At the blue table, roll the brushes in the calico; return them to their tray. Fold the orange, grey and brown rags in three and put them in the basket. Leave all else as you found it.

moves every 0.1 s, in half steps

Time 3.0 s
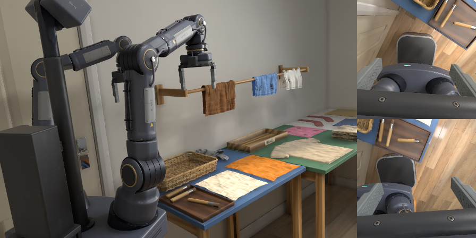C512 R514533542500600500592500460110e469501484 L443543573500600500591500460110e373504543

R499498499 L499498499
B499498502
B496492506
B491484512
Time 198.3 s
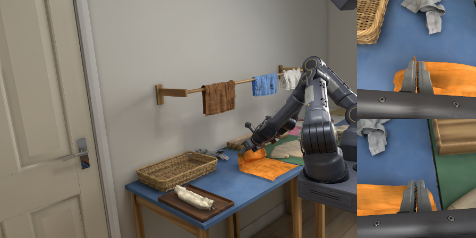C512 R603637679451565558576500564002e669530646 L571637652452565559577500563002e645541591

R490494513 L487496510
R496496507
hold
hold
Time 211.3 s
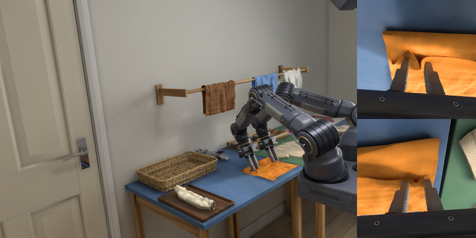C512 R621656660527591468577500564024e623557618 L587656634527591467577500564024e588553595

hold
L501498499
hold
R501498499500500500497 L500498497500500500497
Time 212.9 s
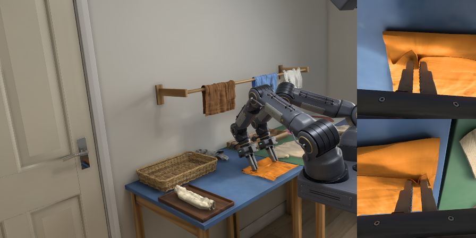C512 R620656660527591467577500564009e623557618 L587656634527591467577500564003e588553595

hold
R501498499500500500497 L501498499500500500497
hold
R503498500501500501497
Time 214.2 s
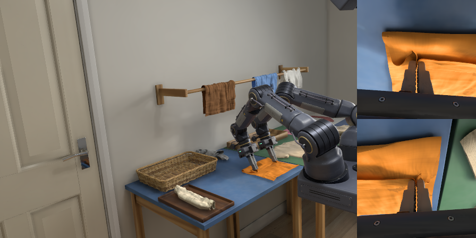C512 R620656660527591468577500564002e623556618 L587656635527591468577500564002e588553595

R490474513511500508500e503480486 L490474507512500511500
R486464517517500514500e504470479 L486464512516500515500
R483462520519500515500 L485464513517500517500
R481462523520500517500 L485462516520500517500
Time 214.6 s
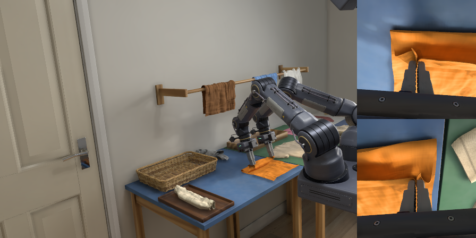C512 R616649664517596478577501564002e624550614 L584649638518596479577500564002e590545591

R481462526523500516500 L483464517522500518500
R481464526524500518500 L481466520522500518500
R478466526524500518500 L478468523523500519500
R475468532526500519500 L475468529524500521500
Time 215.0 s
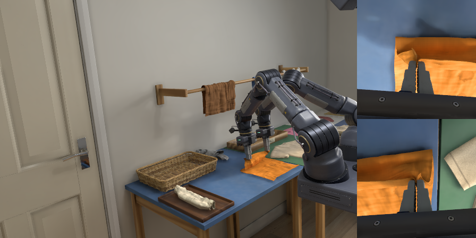C512 R612642670504600495577500564002e627542609 L580642642505600495577499564002e594536587

R475468532527500521500 L474468530526500522500
R474470530527500523500e512474479 L474470530527500523500
R478474526527500523500 L475474526527500523500
R485484519529500522500 L482482519527500523500
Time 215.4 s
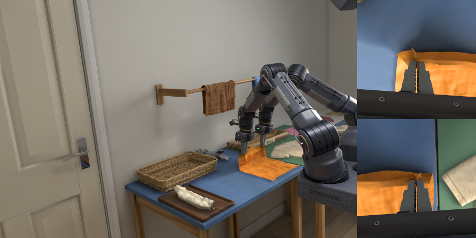C512 R606636676488598514577500564002e630536605 L574637649489598514577500564002e599529583

R490492510529500522500 L490490510527500523500
R500498500526500522500 L500500497527498523500
R508504491524500521500 L508506489524498521500
R512506487520500517500 L511506486520500517500
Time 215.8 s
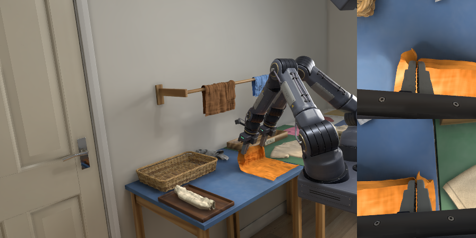C512 R606637675473591531576501564002e637527605 L575637648474591532577500564002e609525582

R512506487516502512500 L510506487513500512500
R512516487510502507500 L508506489510500510500
R512520487507500507500 L508506489510500510500
R512508487510500507500 L508506489510500510500
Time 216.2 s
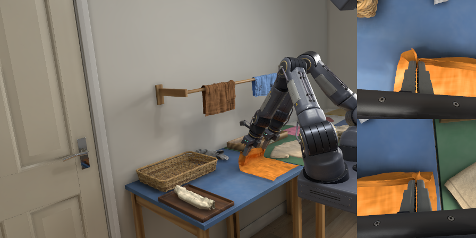C512 R609640673468587538577501564002e650522618 L576638646468586539577500564002e619525582

R515500490514500508500 L511508488512500511500
R511498491517500511500e596522608 L511510486516500512500
R505500491519500515500 L510510484516498512500
R510510487522500518500 L514516480519498515500
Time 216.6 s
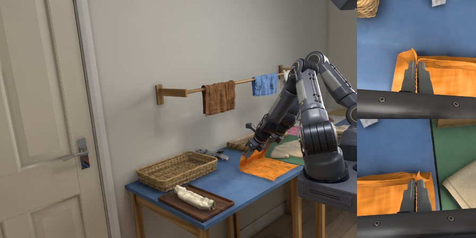C512 R611640671461579548577499564002e670524639 L579641644461579548577500564002e632529585

R517524480526500522500 L516524474523498519500
R516528477525500524500 L516528474524500521500e628596520
R515530476522500521500 L515528476522500518500e613600512
R514530477516500515500 L514528477517500514500e586588505
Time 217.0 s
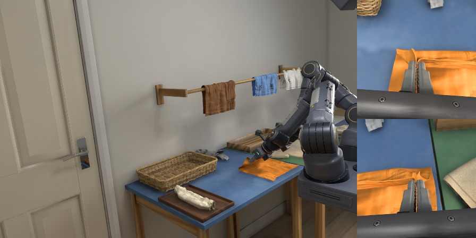C512 R614646666451564559577499564002e670536651 L582646640451564559577500564002e655545589

R515532476512500511500 L514530477512498511500e565580501
R514528480509502508500 L514530480509498508500e548566499
R512524484506502506500 L511524483506500506500e535552498
R507516490504500504500 L507516487504500504500e521536498
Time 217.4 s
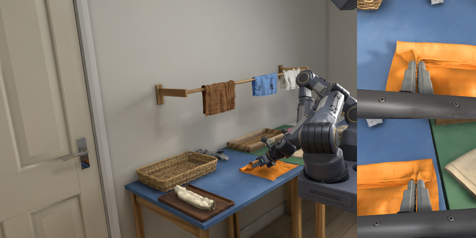C512 R617652663448558563577500564002e665547656 L585652636448558563577500564002e667559588

Le510516498
R501502499 L500502497
hold
hold
Le490492504
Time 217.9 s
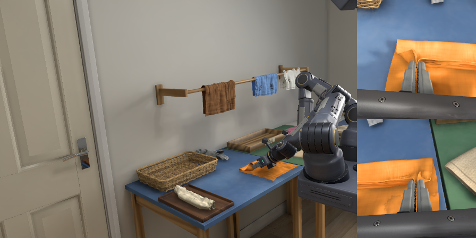C512 R617652663447557563577500564002e664549657 L585652636447557563577500564002e668561588

Le482484507
Le475478509
R501500496 L501500496e479484508
R503502494503500500500 L501502493501500501500e489496506
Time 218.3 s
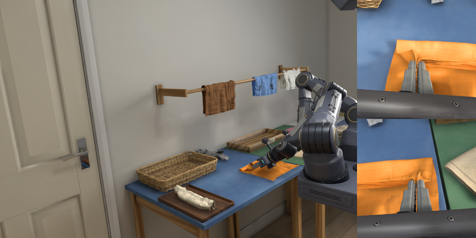C512 R617652663447557563577500564002e664549657 L585653636447557563577500564002e664558590

R504504493504500501500 L503504491504500504500e503510503
R505506491504500504500 L504508490506500503500e510522501
R505508491504502504500 L504508490506500503500e514524500
R507506493504502504500 L504506493
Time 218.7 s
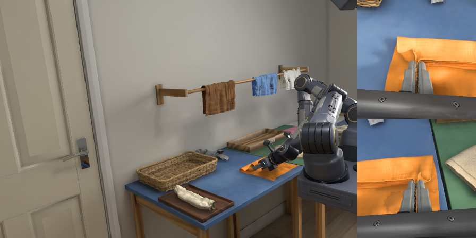C512 R618654661446554564577500564002e663553658 L586654635447554565577500564002e666561590

R504504496 L503504494503500503500
hold
hold
R500498497 L498498496500498500500
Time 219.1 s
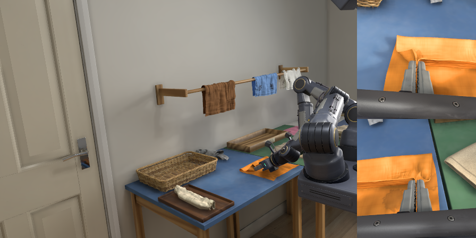C512 R619655661446553565577500564002e662555659 L587655634446553566577500563002e667563590

hold
hold
R500498497500500500534 L499498499500500500534
L500500497
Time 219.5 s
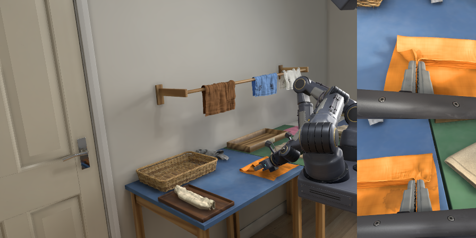C512 R619655661446553565577500564002e662555659 L586655634446553565577500564002e667563589

hold
R501500499
hold
hold
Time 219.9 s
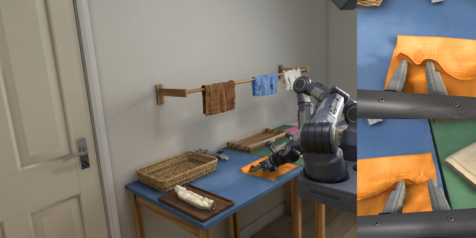C512 R619655661446553565577500564036e662555659 L586655634446553565577500564036e667563589

hold
hold
hold
hold
R501500496 L501500496
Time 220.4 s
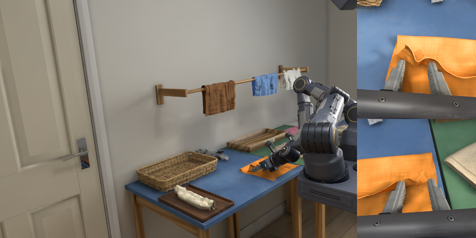C512 R619655661446553565577500564036e662555659 L587655634446553565577500564036e667563589

R503500494 L503500494e496496502
R507500490 L505500491499500499500e493488502
R510498487497500497500 L508500486497500497500e492484500
R515498481494500494500 L512498479494500494500e493474496
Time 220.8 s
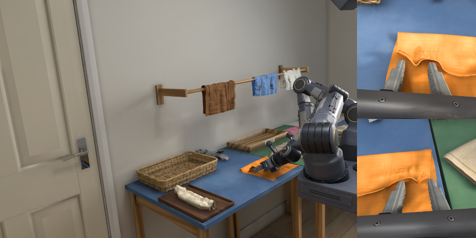C512 R620655659446555564577500564036e662556659 L588655632446554565577500564036e666561589

R521496473490500490500 L518498470489500492500
R523494470488500489500 L519494466487500490500
R523488473488500489500 L516490466488500489500
R525484474489500492500 L515482467490500490500
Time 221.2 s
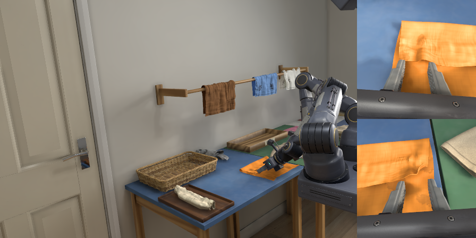C512 R625654654451564559577500564036e664550657 L592654626451563559577500564036e664552587

R526476473489500492500 L513476463490500490500
R524474475490500490500 L513474466489500492500
R519474480491500492500 L509476470490500493500
R514482486 L505484480494500494500
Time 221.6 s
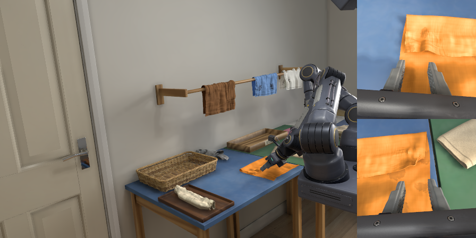C512 R630649650454570555577500564036e669540654 L594649619454570555577500564036e659540583

L503492489
R500498497
hold
hold
R497496500498494493464 L500498497494504503486
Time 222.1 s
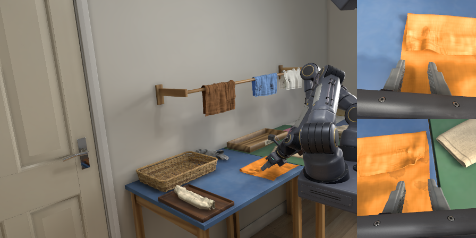C512 R630648649455570555577500564036e669539653 L594648619455571554577500564036e658538582

R494496506500488486500 L498498496489510503500
R493494510500484480500 L500496494484512502500
R490494510501484479500 L498498493483514503500
R489492512500482477500 L501498493480516503500
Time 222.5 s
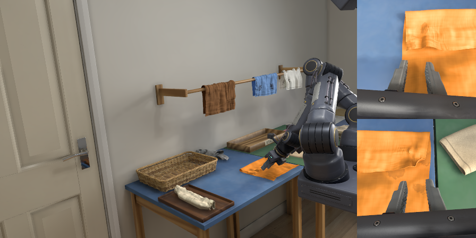C512 R629648651458576550569491571022e671531648 L594648618458575551582508557022e655535581

R490492510498480476500 L500498492480518503500
R490492513498476476500 L500496492482520502500
R490492513498476476500 L500496492479520502500
R489492514497474477500 L501496493479522502500
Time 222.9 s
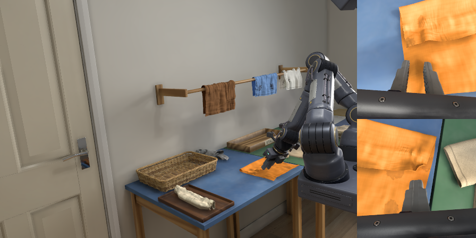C512 R627646654465583543555481581000e671524640 L594648617463582545589517543022e649530580

R488492513495474476500e486474459 L500498492479522502500
R490494513495474476500e472478454 L501498490480522500500
R489496512497474477500 L501498490480524500500
R490498510495472479500 L501498490480524500500
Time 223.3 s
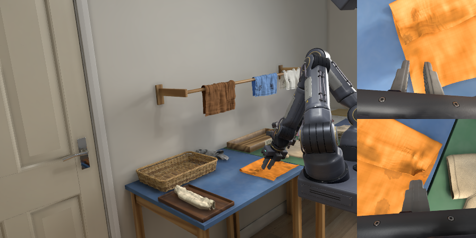C512 R625645657472590534535476591000e666519631 L595647615469587537594522525022e640524578

R490498510494472480500 L501500490480524500500
R489498512494472480500 L503500491482524499500
R488500513494474480500 L503502491482524499500
R489502514494472480500 L503502489482524499500
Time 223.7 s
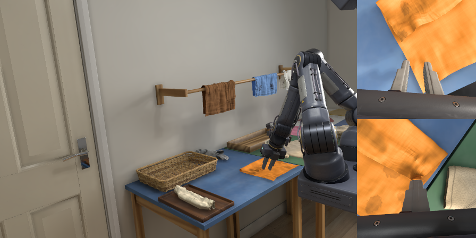C512 R622645660478594525513477597000e650520614 L595648614475592530597524505022e630521577

R492502514491472480500 L503502489482526499500
R492504514488472480500e451534481 L504502490483528498500
R490506513488470480500e457536492 L504502490483528498500
R490508513488470483500e469534506 L503502489484528496500
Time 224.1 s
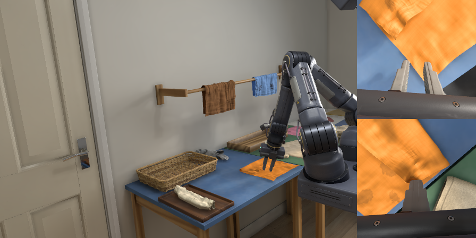C512 R619646663488598514489484598000e640526609 L595648612482596522596522483022e619519575

R492508511487470485500e476530516 L505502489484528496500
R492508511488470486500e482528522 L504504487483530495500
R493506510490470487500 L505504489484530496500
R495508509490472490500 L503504489486530495500
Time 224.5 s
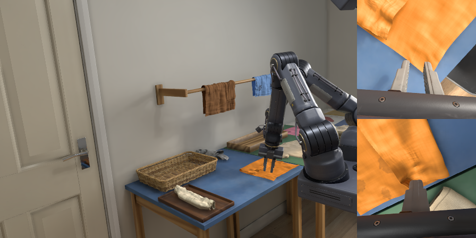C512 R618648666496600504467495594000e636532613 L596649610488598514591516461022e605519573

R496508504493472493500 L505502489486530495500
R497510503496472496500 L504502490487530493500
R500510500499472499500 L507504490487532493500
R504516498500472500500 L505506489487534493500
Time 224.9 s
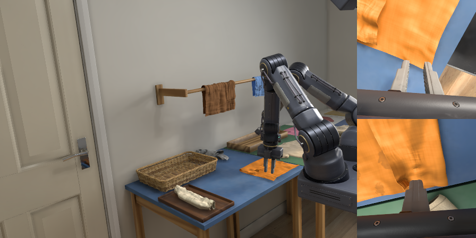C512 R617650667500600500448500586000e636534617 L597650608495600506580507440022e594521572

R506518494500474500500 L505506489489534492500
R508520491500480500500 L504506490493528493500
R513518490500488500500 L504506490496520496500
R518516487 L504506493499512499500
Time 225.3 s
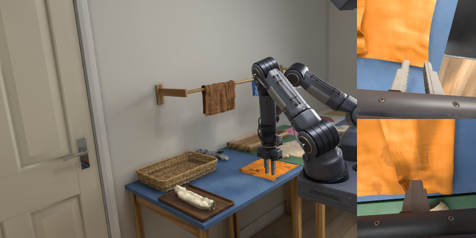C512 R618655666500600500436500577000e637535620 L598652606500600500566500425022e587524571

R522512485e499502501 L506506494500506500500
R522510485 L504508496
R522510485 L503508494
R519506485 L503506497
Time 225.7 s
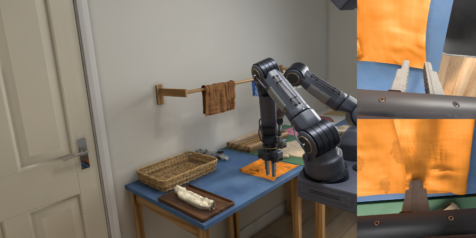C512 R623657663500600500436500577000e637534620 L598653605500600500564500423022e587524572

R517500483 L503504497
R514492483
R514488483 L500502497
R510482487
